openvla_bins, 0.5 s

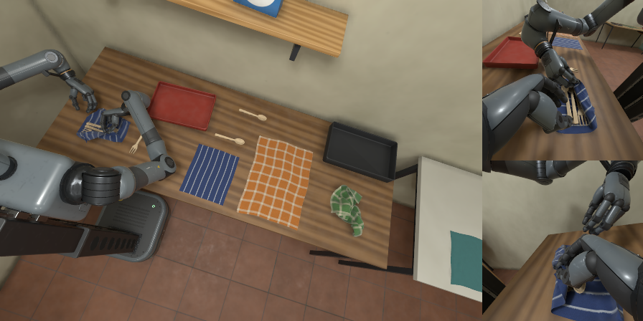R -634 -141 1139, -37 88 29, -92 -38 -3, 0, tips 17 41 122, 24 54 123, 6 52 123, -14 43 56. L -738 -244 1121, -24 86 45, -96 -15 -22, 29, tips 17 -24 124, 26 -69 125, 6 -70 125, -13 -40 67. Base. Camera 1146, 11 -33 -94

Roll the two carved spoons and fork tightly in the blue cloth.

128 136 124 167 138 140 0 128 128 128 128 128 128 128 128 128 128 128 128 126 129 124 173 103 107 67 128 128 128 128 128 127 128 129 128 128 128 128 128 128 128
